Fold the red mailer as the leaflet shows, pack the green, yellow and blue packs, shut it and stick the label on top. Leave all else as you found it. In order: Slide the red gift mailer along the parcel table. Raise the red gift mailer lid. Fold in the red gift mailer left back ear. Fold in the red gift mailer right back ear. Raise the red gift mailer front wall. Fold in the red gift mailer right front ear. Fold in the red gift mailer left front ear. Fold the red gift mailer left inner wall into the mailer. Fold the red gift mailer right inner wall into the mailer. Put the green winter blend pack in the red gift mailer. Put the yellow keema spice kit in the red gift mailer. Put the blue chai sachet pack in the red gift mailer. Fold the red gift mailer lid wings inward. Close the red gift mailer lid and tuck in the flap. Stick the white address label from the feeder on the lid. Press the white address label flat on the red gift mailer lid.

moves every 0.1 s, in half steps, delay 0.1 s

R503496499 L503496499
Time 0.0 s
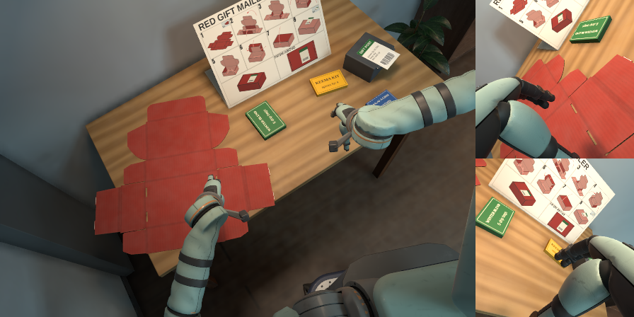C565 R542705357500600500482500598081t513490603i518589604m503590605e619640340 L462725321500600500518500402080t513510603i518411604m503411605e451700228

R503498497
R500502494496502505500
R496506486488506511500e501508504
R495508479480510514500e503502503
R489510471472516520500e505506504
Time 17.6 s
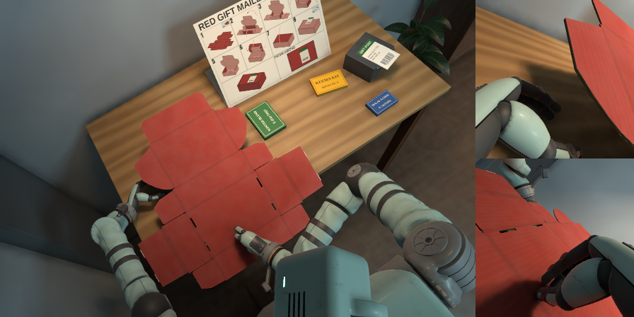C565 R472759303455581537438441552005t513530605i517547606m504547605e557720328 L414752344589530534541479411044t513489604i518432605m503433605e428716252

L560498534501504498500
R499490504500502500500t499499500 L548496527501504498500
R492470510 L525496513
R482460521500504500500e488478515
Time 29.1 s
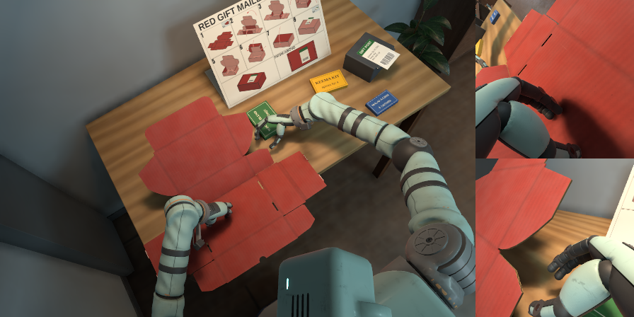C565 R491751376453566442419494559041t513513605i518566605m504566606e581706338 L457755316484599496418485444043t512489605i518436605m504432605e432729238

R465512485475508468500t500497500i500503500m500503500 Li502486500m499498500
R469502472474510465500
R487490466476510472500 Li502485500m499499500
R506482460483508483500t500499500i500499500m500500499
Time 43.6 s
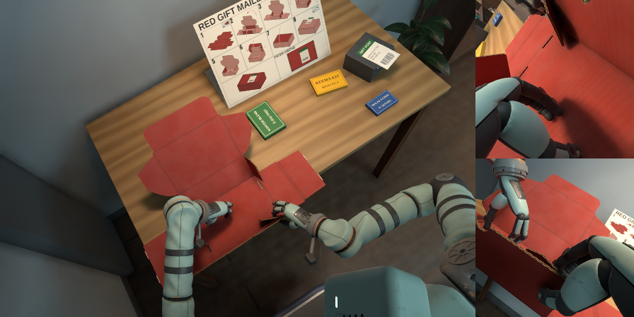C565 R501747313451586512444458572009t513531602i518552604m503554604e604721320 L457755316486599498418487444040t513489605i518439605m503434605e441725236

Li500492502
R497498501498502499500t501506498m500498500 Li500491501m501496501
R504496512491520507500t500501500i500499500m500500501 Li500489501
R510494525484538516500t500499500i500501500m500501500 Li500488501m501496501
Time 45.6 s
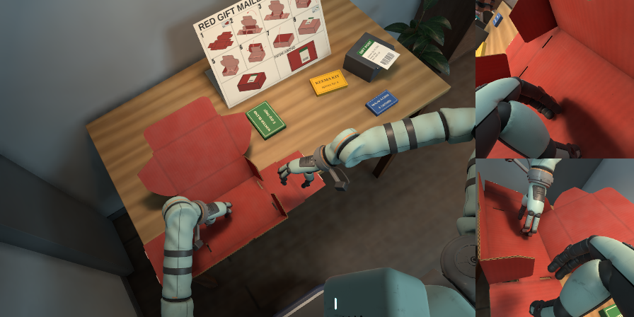C565 R510731334486598484402488513038t513514604i518564605m503565605e609670338 L456755316486599498418488445043t513489604i518435605m503431605e441725236

R449496524525450496500t500504500 Li499477498
R448498526525450496500t501511498i500494499m500497499 Lm501502501
R448498526524450498500t500501500i500499500m500499500 Li499476498
R448498526526450499500t501509498i500494499m500496499
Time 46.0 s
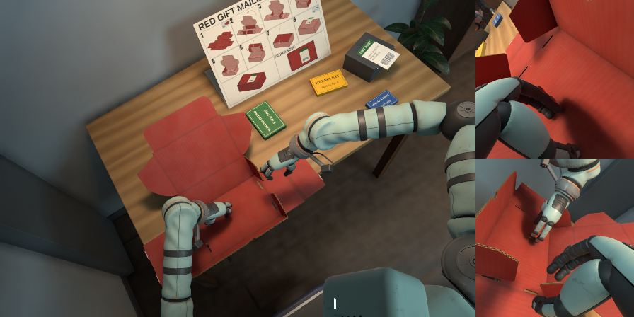C565 R498731341492600500405493469029t513520604i518561605m503562605e595674341 L456755316487599498418488445044t513489604i517433605m504431606e441725236

R448498526526452499500t499498501i500500501m500499501 Li500478498m501502500
R453498524524456498500t500503500i500498500m500499500 Lm501503500
R472498513515474499500t501511497i500492498m500496499
R492498506t500497500i500500501m500499500
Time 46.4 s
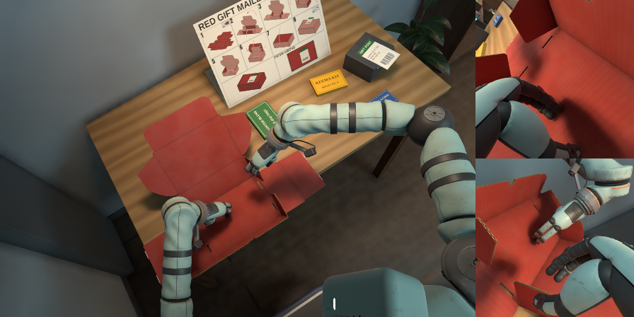C565 R490731345492599511417500445017t514527602i518555604m503559604e582677342 L456755316487599498418488445044t513489604i517431605m505433606e441725236

Rt499494501i500503501 Lm499500500
R501500503500500500500m500501501 Lm499499500
Li501480498
R499504502t500500501i500499500m500499500
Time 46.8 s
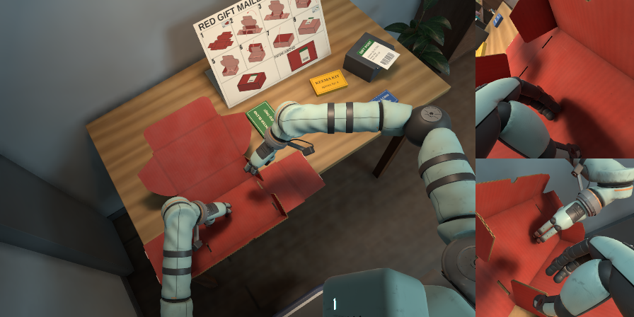C565 R490731346492599512417500445028t513520604i518559605m503560605e582677342 L456755316487599498418488445044t513489604i517431605m504433606e441725236

R494524500500498500500t500504500i500497500
R489542496t500502500i500498500m500498500 Li501480498
R491544497t500506499i500496499m500498500
R496538499t501514497i500491498m500495499 Lm500499499
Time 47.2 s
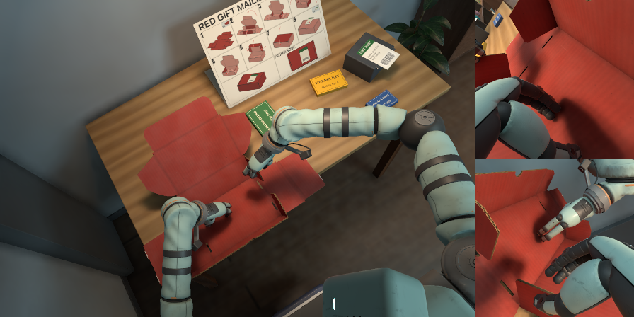C565 R488738345492599511417500444022t513522604i518557605m503558605e579682341 L456755316487599498418488445044t513489604i517432605m504433606e441725236

R499532502t500503500i500497500m500496500 Li501481498
R501530503t500503499i500498499m500498499
R502526501t501513495i499491497m500494498 Li502481499
R502520501t500500501i500498501m500496500
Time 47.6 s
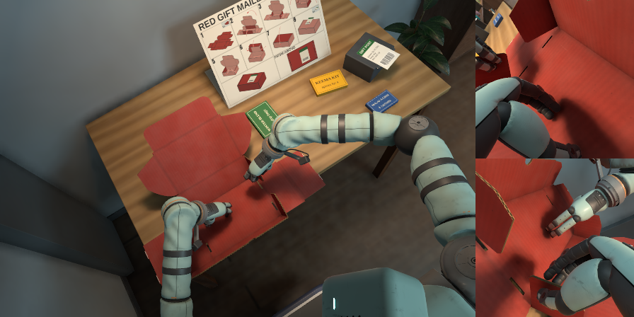C565 R488745345492599512417500444007t513532602i517550603m503553604e579686340 L456755316487599498418488445045t513489604i518431605m504432605e441725236

R499510502t500497502i500501502
Rt499491503i501507502m500498502
Rt500504499i500496499m500499500 Li501481499
Rt502521491i499485494m501494497
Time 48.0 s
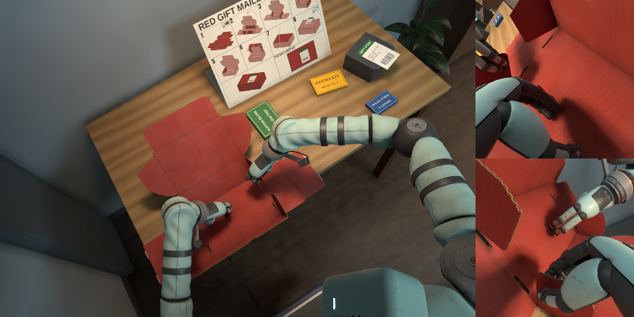C565 R488746345492599512417500444009t513529604i518551605m503550605e578687340 L456755316487599498418488445044t513489604i518432605m504432605e441725236

Rt500501500i500498500m500499500 Li501482499
Rt501507497i500496498m500497499
Rt502517492i500488495m500494498
Rt504526485i499483491m501490495
Rt504526484i499482490
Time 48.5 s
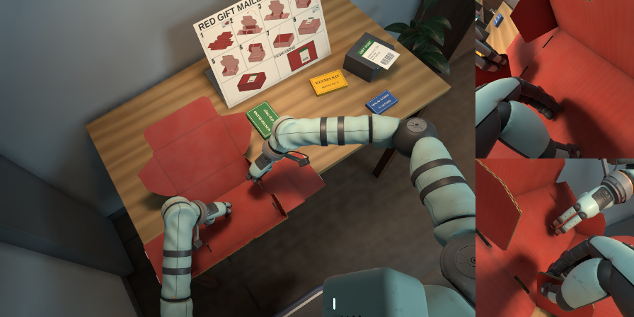C565 R488746345492599512417500444000t513536602i518546604m504546604e578687340 L456755316487599498418488445044t513489604i518432606m504432605e441725236

Rt504527484i498481490m500490495
hold
R501500498498502499500 L501520496
R498508489496514494500 L505496493494496506500
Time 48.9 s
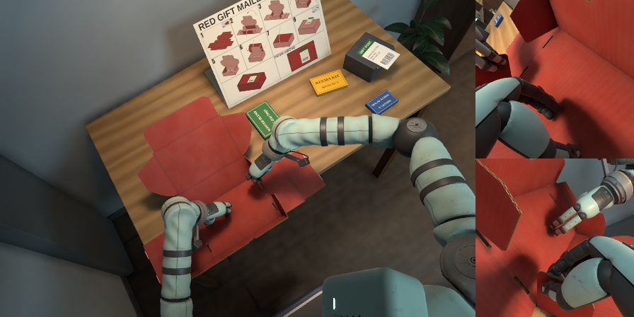C565 R488746345492599511417500445000t513537602i517546604m503546604e578687340 L456755316487599498418488445045t513489604i517432606m504432605e441725236

R495516477493530489500 L507466486494494506500
R494522475488538481500e477480500 L507436473503486497500i502493499
R493526476479540476500e461486497 L505420457512480483500i500512501
R492528480471540473500 L500420445519474471500i499516501
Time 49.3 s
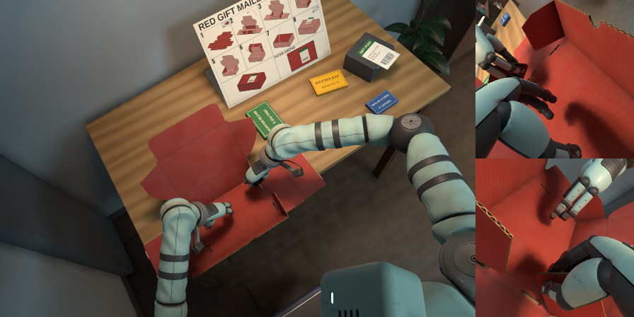C565 R486751339509600498405508471000t513537602i517546604m503546603e574683340 L457742309494600501424496435049t512489604i519423606m504432605e436724231

R492528487469538474500 L497428435523468464500i499513500e494530413
R493526491475528481500 L497450423527464465500e520548390
R498526495481518487500 L496476408528462468500e545558372
R503528497 L497498399527462471500e580562358
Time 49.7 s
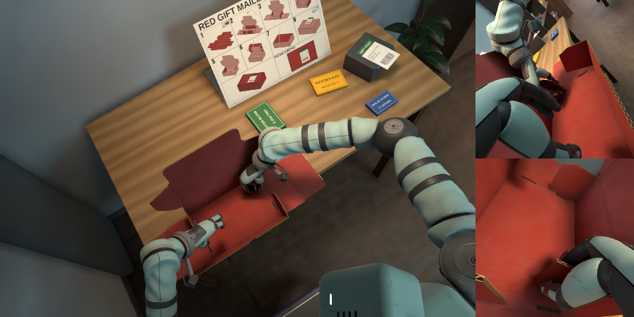C565 R485755337519596480402516486000t514536602i517546604m503545603e567685339 L457733295514597520444524421045t512489604i518432605m504432605e439733207

R505532498497502497500 L497514395526460473500e612556355
R505528498t504529482 L495520392526460473500e639542358
L492526397524460474500e650522375
L484538418512468466500e619502408
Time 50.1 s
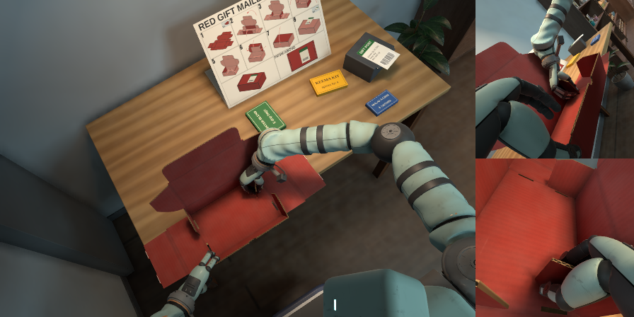C565 R485756337518596479402516486000t514535603i517544603m503544602e566687338 L456736272522587545476549416045t512489604i518432605m504432605e467742176

L476550441501478456500e569492444
L472560471492492451500e511492476
L470564494485502446500e466494499
L470562502483506447500e449496512
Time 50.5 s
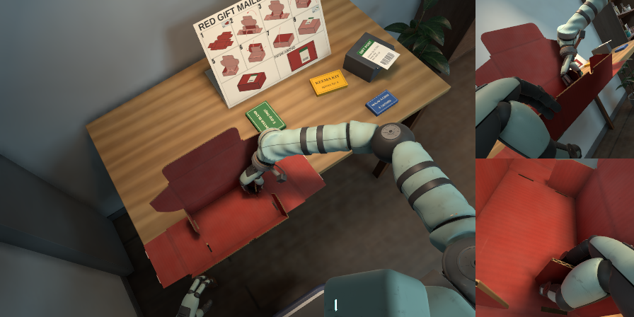C565 R485756337518596479402516486000t514534603i517543603m503544602e566687338 L452749264549576543501549413045t512489604i518432605m504432605e472740170

L471556503483506452500e454498516
L482534502489502471500
hold
hold
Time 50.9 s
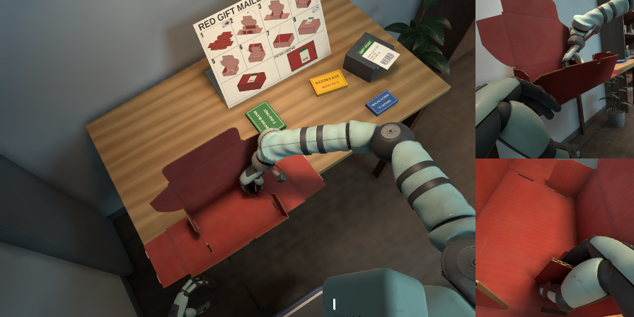C565 R484756337518596479402515486000t514534603i517543602m503544602e566687338 L449757264566565536510541409045t512489604i518432605m504432605e466740172

hold
hold
hold
L501500504
hold
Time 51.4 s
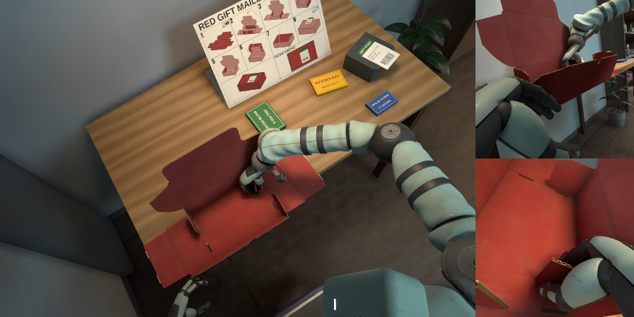C565 R484756337518596479402516486000t514534603i517543602m503544602e566687338 L449757264566566537510541409045t512489604i518432605m504432605e466740172

hold
hold
L489490519497496501500
L479480535493490502500
L481478542490484505500
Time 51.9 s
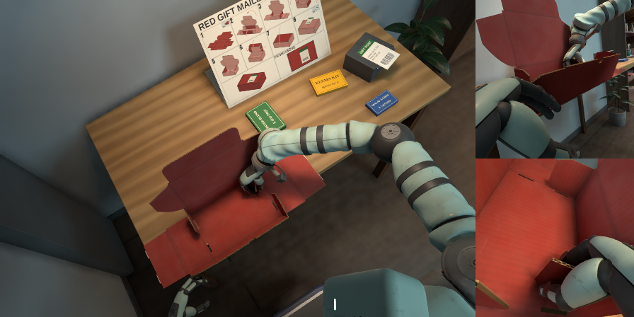C565 R484756337518596479402516486000t514534603i517543602m503544602e566687338 L447755267565567537511540409045t512489604i518432605m504432605e464740174

L485478543487476506500m500500501
L490478545483470507500
L496478547481468506500e508510524
L507476547481466506500e518514532
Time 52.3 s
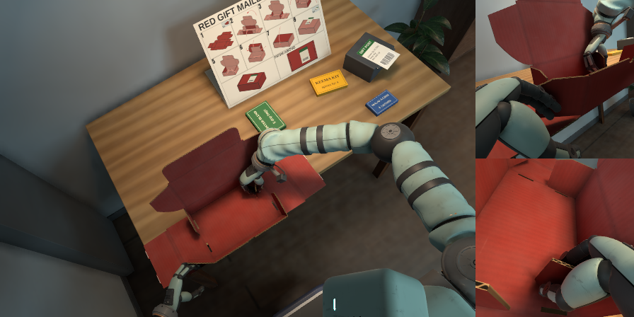C565 R484756337518596479402516486000t514534603i517543602m503544602e566687338 L444751278553575541530528409044t513489605i518433605m504433606e463742179

L516476544481464506500e523516536
L525480538483464507500e537520540
L530484534486462510500t500502500i500496500m500498499e556522541
L536490525497456516500i500495500e572516519
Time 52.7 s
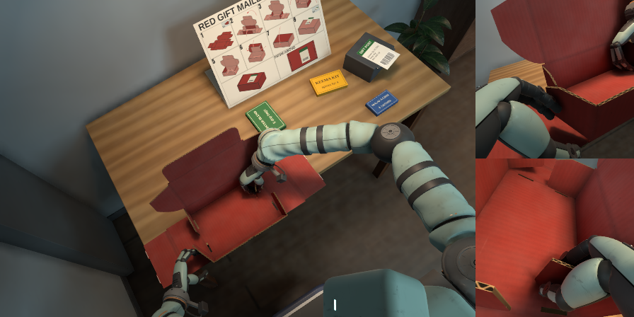C565 R484756337518596479402516486000t514534603i517543602m503544602e566687338 L447747285539582542550520416044t513489605i518433605m504432606e472746187

L539496516507456522500i500496500m500499500e581508492
L533498508509468522500e565502485
L526498505506482519500t500498500i500502500m500502500e536498483
L518500504504496514500t500495500i500503500m500501500e502496482
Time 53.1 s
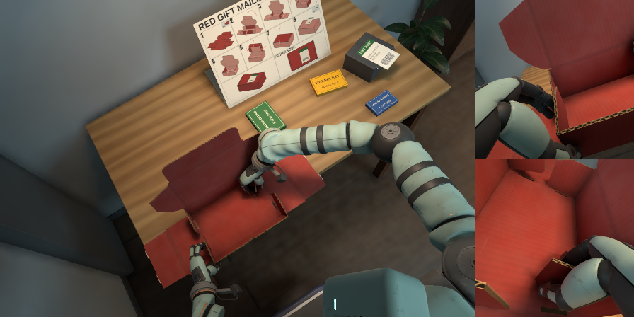C565 R484756337518596479402516486000t514534603i517543602m503544602e566687338 L455746289512583554568533434047t512490604i517429605m504431605e485747185

L512500502503506510500t501484498i500510499m500505499e479494480
L510500501502510507500t503472493i500518497m500509498e475494481
L510500501502512507500t504464487i500524494m500512497e478496484
L510500501501512509500t503475491i500517496m500507498e477496486
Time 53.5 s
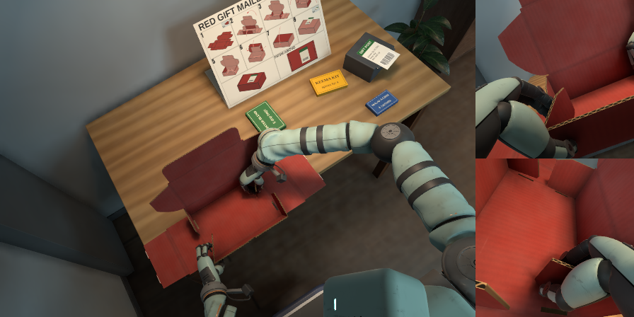C565 R484756337518596479402516486000t514534603i517543602m503544602e566687338 L457746289510583555561538431015t513470601i517445603m504440603e481745181

L509500503501514509500t502487496i500512497m500508499e474496489
L509498503499514508500t500502503i500503501m500504501e472494490
L511500504499514508500t500507504i500501501m500501502e471494492
L513502505497514508500t501505503m500501501e472494494
